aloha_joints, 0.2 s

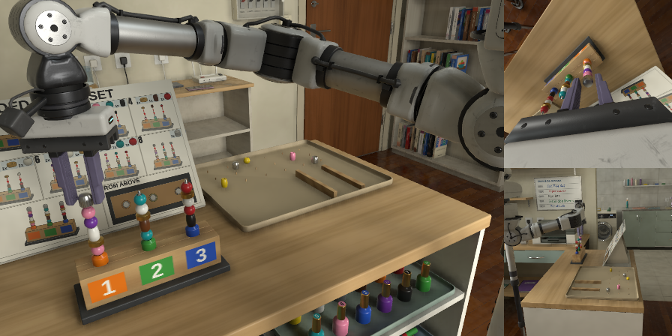R joints -17 100 -81 84 98 -100 -51, 536 486 182, 1 -1 -100, 46 89 0, 27. Torso joints 655. Base. Camera -18 516 426, 81 -44 -39, -49 -87 -3
[-0.289, 1.737, -1.421, 1.458, 1.711, -1.748, -0.890, 0.25, 0.655, 0.000, 0.000, 0.000]

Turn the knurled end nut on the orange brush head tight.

[-0.286, 1.720, -1.403, 1.468, 1.689, -1.756, -1.390, 0.25, 0.657, 0.000, 0.000, 0.000]
